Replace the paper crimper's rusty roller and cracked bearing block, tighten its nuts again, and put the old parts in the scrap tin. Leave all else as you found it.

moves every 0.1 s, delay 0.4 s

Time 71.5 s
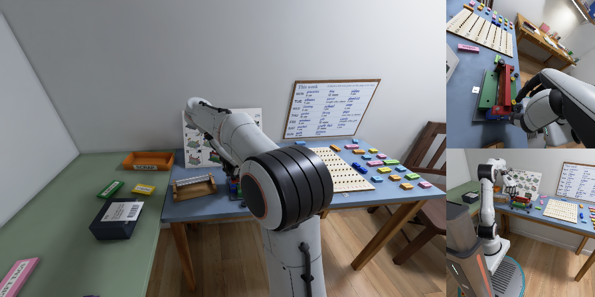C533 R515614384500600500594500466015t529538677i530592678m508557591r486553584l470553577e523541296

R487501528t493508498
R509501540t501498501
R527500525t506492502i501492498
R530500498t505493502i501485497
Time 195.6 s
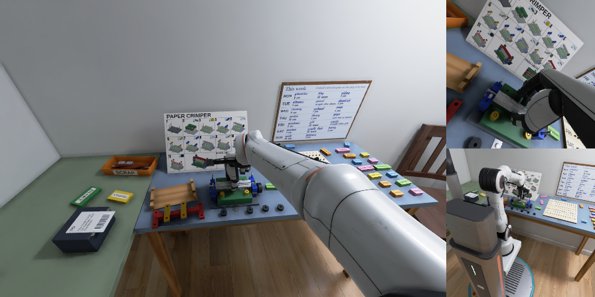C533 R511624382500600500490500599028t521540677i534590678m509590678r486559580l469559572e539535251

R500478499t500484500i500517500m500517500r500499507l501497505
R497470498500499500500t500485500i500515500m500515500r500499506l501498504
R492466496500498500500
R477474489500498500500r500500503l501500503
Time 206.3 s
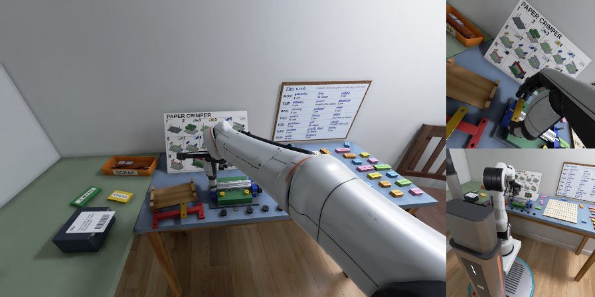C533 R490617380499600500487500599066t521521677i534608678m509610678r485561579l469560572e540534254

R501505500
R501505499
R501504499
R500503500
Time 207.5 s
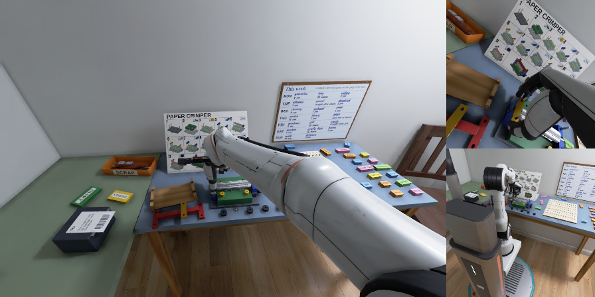C533 R489622380499600500487500599066t521522677i534608678m509610678r485561579l469560572e540534256

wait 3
R501499499t500507500i499497500m500496499
R501497499t500501500i500499500m500499500
Rt500499500i500501500m500501500
R500497500t500499500i500502500m500502500
R500497500t500498500i500502500m500502500
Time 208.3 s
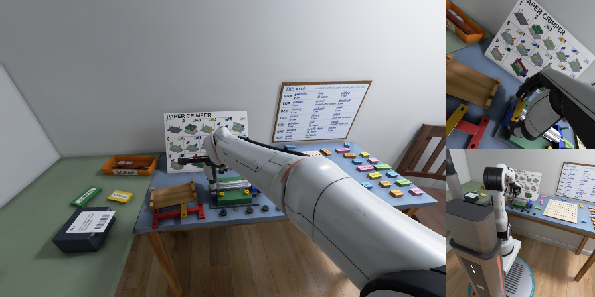C533 R490622380499600500487500599066t521521677i534608678m509610678r485561579l469560572e540534255

R501496500t500498500i500503500m500503500
R501494500t500493500i500509500m500507500r500499502l500499502
R501491500t500495500r500497509l501497507
R500485499i499506500r500498506l500498505
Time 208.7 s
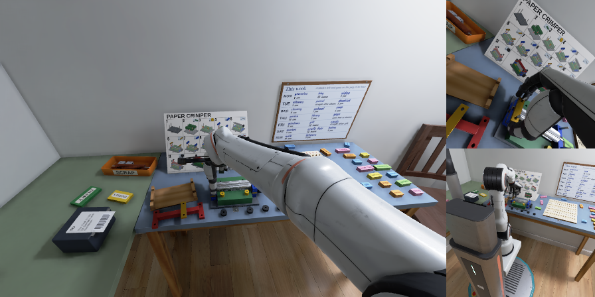C533 R489621380499600500487500599070t521519677i534609678m509612678r485561579l469560572e540534255

R500479499r501496506l501498507
R496472496500499500500r501498505l500500504
R490470490500498500500r500498504l501500502
R478480480500497500500r500500503l501500502
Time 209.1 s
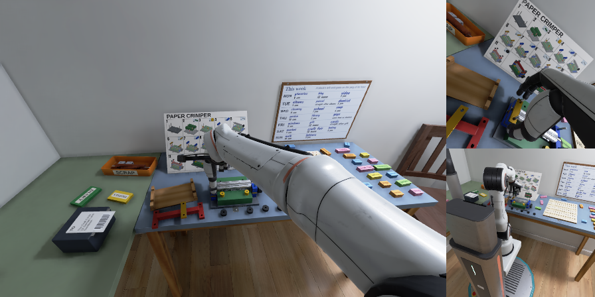C533 R490618380499600500487500599083t521514677i534618678m509618678r486559585l469558577e540534254

R468491471499497500500r500501502
R464498467499497499500r500501502
R463500467500497500500r499501502l500499501
R464506468500497500500l500499501
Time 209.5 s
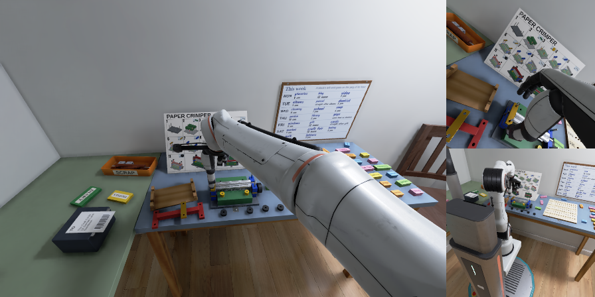C533 R486607377499600501485499599084t521513677i534619678m509619678r486556591l469557582e542535251

R468513471499497500500
R480525481498497501500
R492532493499497501500
R499531498
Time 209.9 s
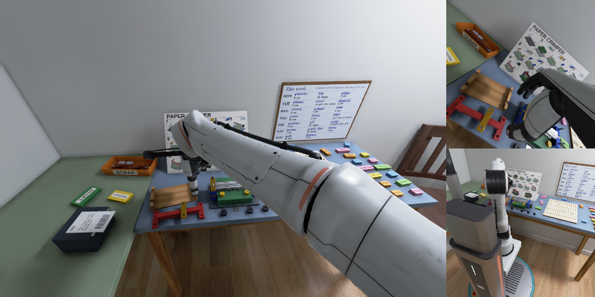C533 R468606361500600501481499598084t521513677i534619678m509619678r486557594l469556584e547535251

R501523499
R501513500
hold
hold
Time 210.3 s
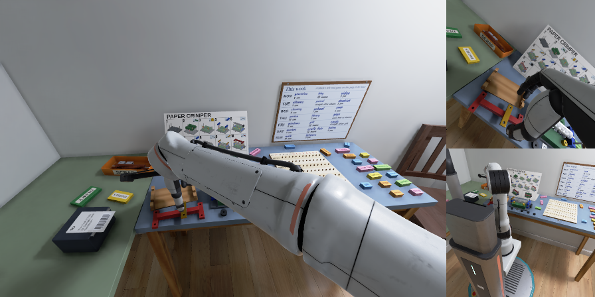C533 R463617356501600500477500597084t521513677i534619678m509619678r486557594l469556584e547535253

hold
hold
R502511500
R502521500500501500500
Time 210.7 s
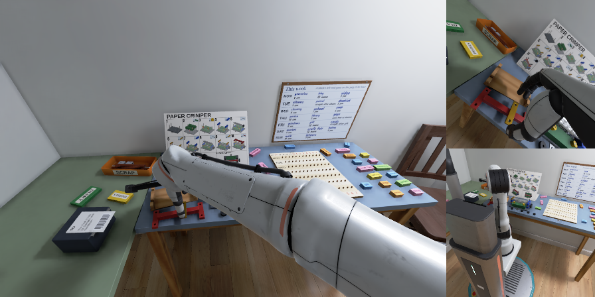C533 R462622356500600500477500597084t521513677i534619678m509619678r486557594l469556584e546535253

R502523500
R501517500
R501509499
hold
hold
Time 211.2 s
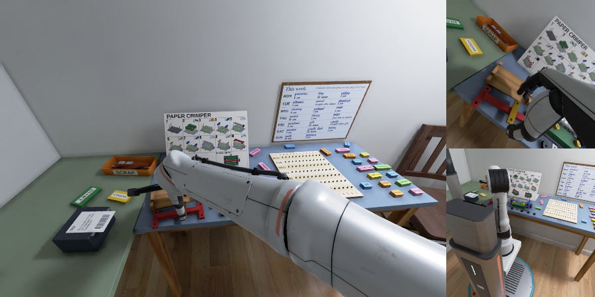C533 R463628356500600500478500598084t521513677i534619678m509619678r486557594l469556584e545534255

R501499500
Rt500502500i500498500m500497500
R501500501t500504500i500496500m500494500
R501500501500501500500i500496500
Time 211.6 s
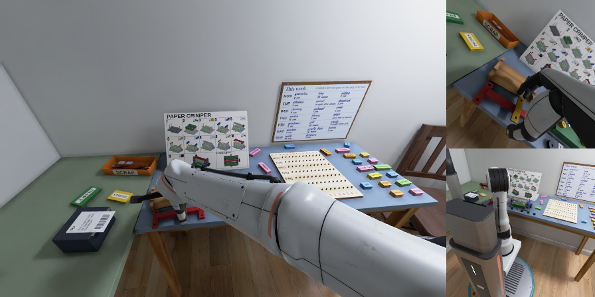C533 R463631356500600500478500598084t521513677i534619678m509619678r486557594l469556584e545534255

R501500500t500504500i500495500m500494500
Rt500504500i500495500m500494500
Rt500504500i500495500m500494500
Rt500504500i500495500m500499500
Rt500499500i500494500
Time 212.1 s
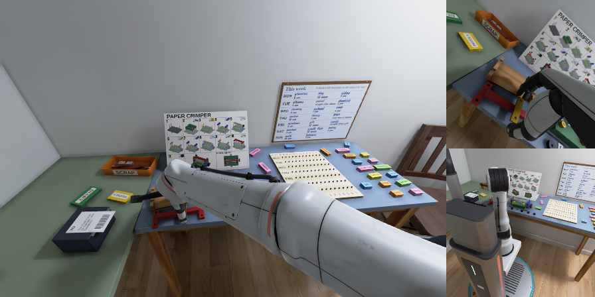C533 R463631356500600500479500598075t521517677i534614678m509612678r486557594l469556584e544534255

Rt500500499i500499500m500498499
Rt500505499i500498499m500495498r500500499
Rt501512499i500497499m500494498r500500496l501500496
Rt501515499i499495499m500493499l501501496
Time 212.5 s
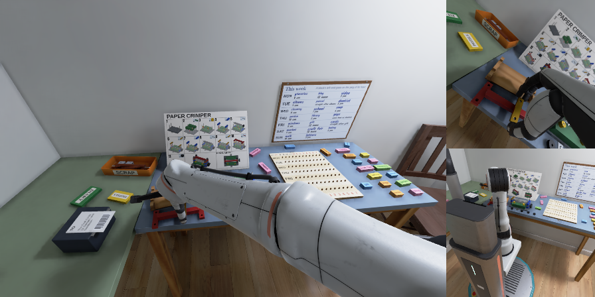C533 R463631356500600500479500598070t521517677i534608678m509609678r486557594l469556584e544534255

Rm500494499r500500496l501501496
R501498500i499494500m500493499r500500496l501501497
R501491500t500513499r500501496l501501497
R500482500r500501496l500501497
R500472500r500501496l500501497
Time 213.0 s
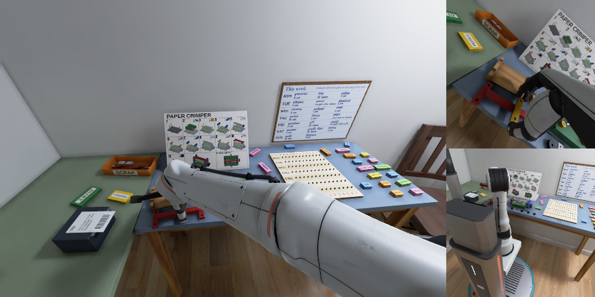C533 R463632356500600500479500598067t522520677i534608678m509608678r486557590l470556581e544534255

R501464500
R503456501r500501496l500501497
R507455502499501500500
R522466508
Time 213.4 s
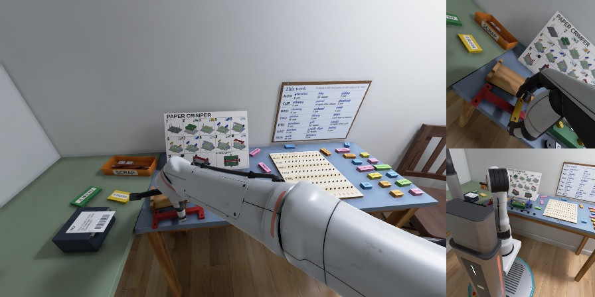C533 R463626356500600500479500598067t522520677i533608678m509608678r486557585l470558577e546535254

R538483515500502499500r499502498l500500499
R547494519
R548498519500502500500
R550500520500503500500r500502499
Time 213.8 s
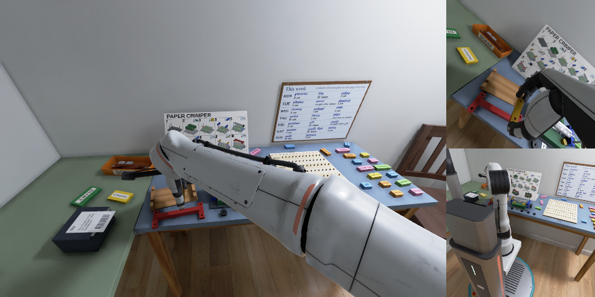C533 R465608357499600500480500598067t522520677i533608678m509608678r486558581l469559573e549535250

R549499520
R548500519500502499500
R549500519501503499500
R549500519501503499500
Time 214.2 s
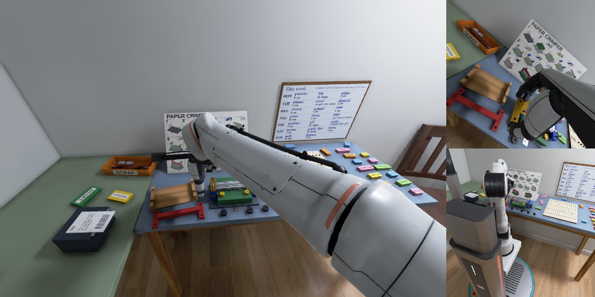C533 R485606365499600500483500598067t522520677i533608678m509608678r485560580l468559573e547537243

R548499519500503499500
R547499519
R545500518501502499500
R538504515501502499500
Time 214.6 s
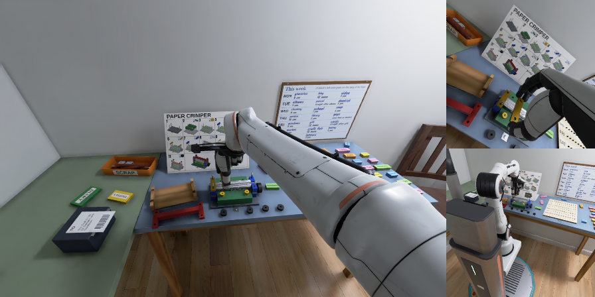C533 R506606374499600500486500599067t522520677i533608678m509608678r486561579l468559572e541536242

R528508511501502499500
R516512506
R505513501
R500509499
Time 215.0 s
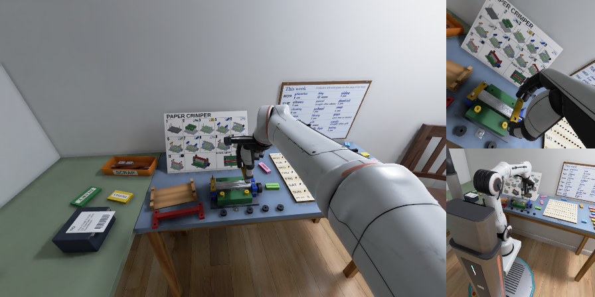C533 R526606382499600499489500599067t521520677i533608678m509608678r486561579l468559572e536535247

hold
hold
hold
hold
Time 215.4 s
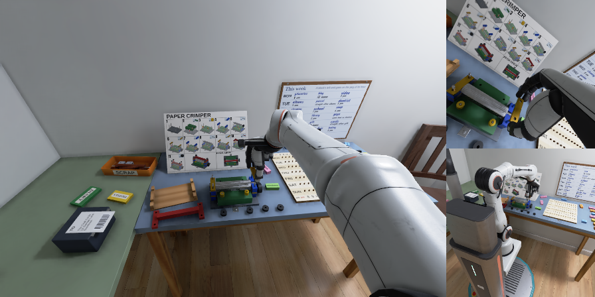C533 R532611384499600500490500600067t521520677i533608678m509608678r486561579l468559572e536535249

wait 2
R500500500
R501501500500500501500
R501502501500499502500
R501502501
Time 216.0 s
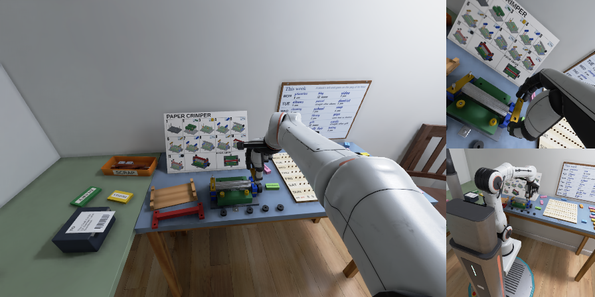C533 R532611384500600500490500600067t521520677i533608678m509608678r486561579l468559572e536535249

R502502501500499501500
R502503501
R501503501
R499501500
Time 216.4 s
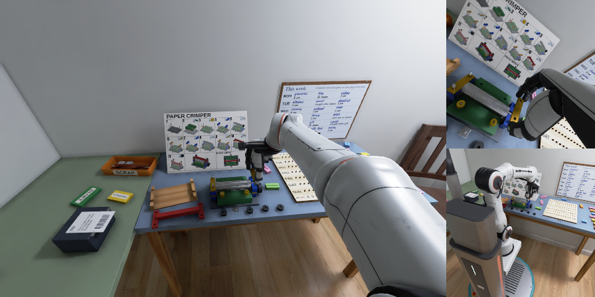C533 R532612384498600500489500599067t521520677i533608678m509608678r486561579l468559572e536535250

R498500499
R499500498
R501500498
R502500498
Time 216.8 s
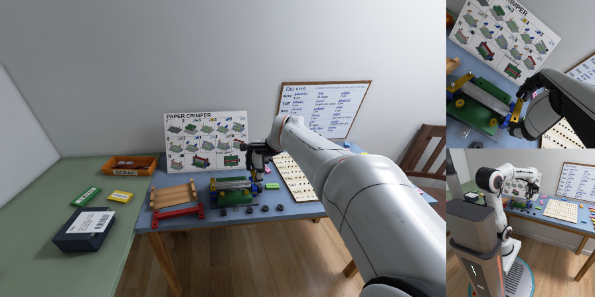C533 R532613385498600500489500599067t521520677i533608678m509608678r486561579l468559572e535535251

R502500500
R501500501
hold
hold
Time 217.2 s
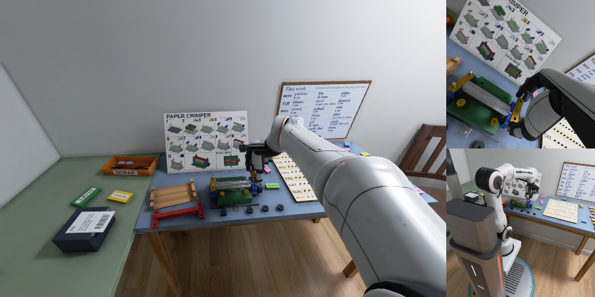C533 R532614384498600500489500599067t521520677i533608678m509608678r486561579l468559572e535535250

R499499499
hold
hold
hold
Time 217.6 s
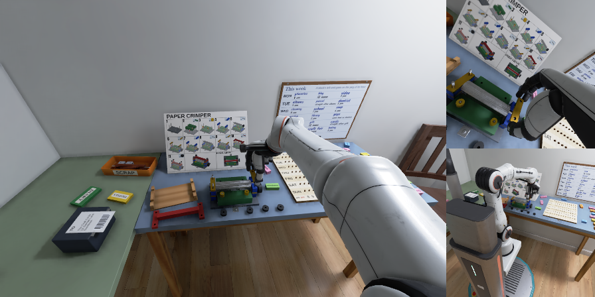C533 R533614385498600500489500599067t521520677i533608678m509608678r486561579l468559572e535535251

R501501500
R501502500501501501500
R501504499
R501504499
R501503500
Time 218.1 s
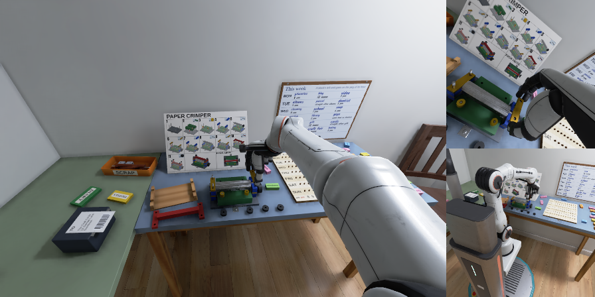C533 R532614385498600500489500599067t521520677i533608678m509608678r486561579l468559572e536535251

R501502501
hold
R499501500
R499501499
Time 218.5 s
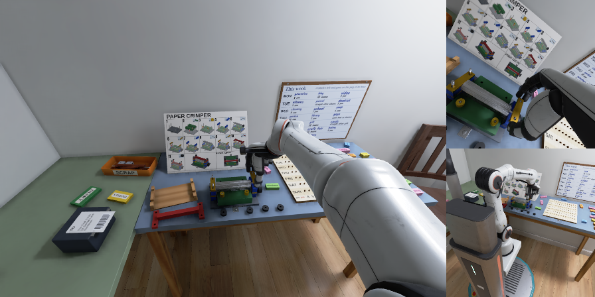C533 R532616385497600501489499599067t521520677i534608678m509608678r486561579l468559572e535535250

R500501498
hold
R501500499
R501501500
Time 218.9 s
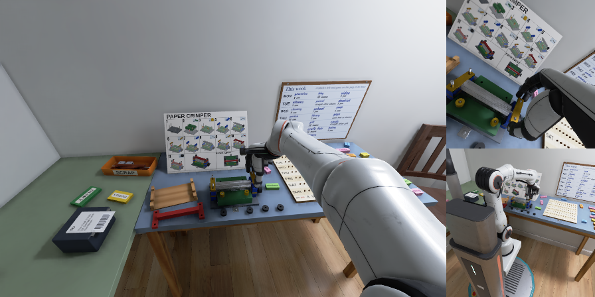C533 R532617385497600501489499599067t521520677i534608678m509608678r486561579l468559572e535535251

R501503500
R500504500
R500504500
R500505500
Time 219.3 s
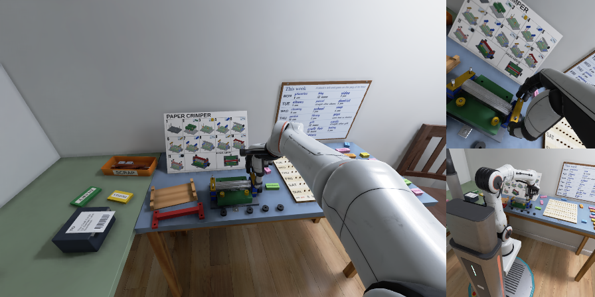C533 R532617384497600501489499599067t521520677i534608678m509608678r486561579l468559572e535535250

R501505500
R501504499
R500504499
R500504500
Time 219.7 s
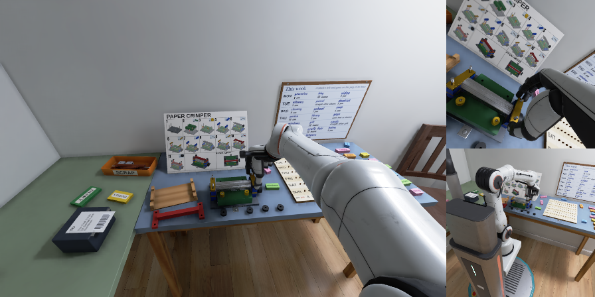C533 R532619385497600501489499599067t521520677i534608678m509608678r486561579l468559572e535535251

R500503500
R500502500
R501503500
hold
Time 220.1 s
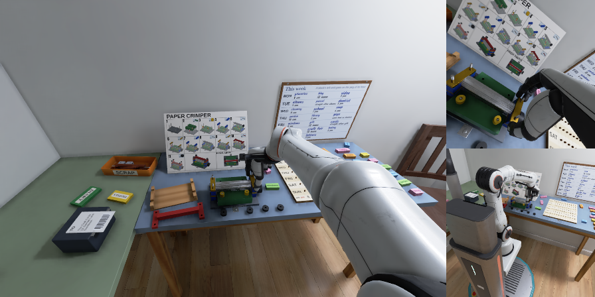C533 R532622385497600501489499599067t521520677i534608678m509608678r486561579l468559572e536534251

R500503499
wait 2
R500502500t501510499i500495499m500495499
R500500499t500503500i500498500m500498500
Rt500499500i500501500m500501500
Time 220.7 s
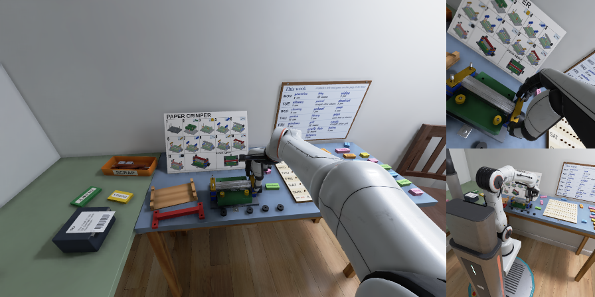C533 R532622385497600501489499599067t521520677i534608678m509608678r486561579l468559572e536534252

R500500500t500499500i500502500m500501500
R500498500t500498500i500502500m500502500
R501496500t500498500i500503500m500503500
R501494499t500495500i500507500m500507500r500499502l500499502
R500491499i500508500m500508500l500500504
R500484500t500499500r500497508l500499505
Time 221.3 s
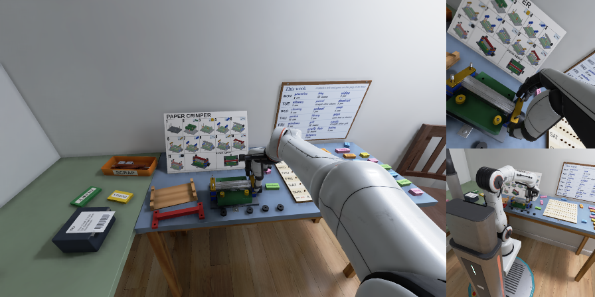C533 R532622385497600501489499599071t521517677i534610678m509610678r486561579l468559572e536534252

R499478500r500498505l502497508
R494473497500499500500r500496506
R485471494500498499500r500497505l501500503
R471480488r500498504l500500503
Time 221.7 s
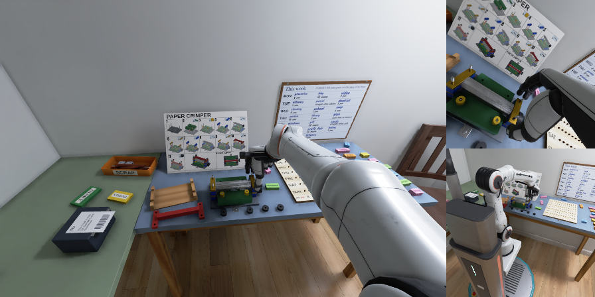C533 R532617384497600501490499599083t521513677i534618678m509618678r486559583l468559576e535535250

R460492483499498500500r500500503
R453498481499498500500r500501502
R452499481499498500500r500501502l501500501
R453500481500498500500r500501502
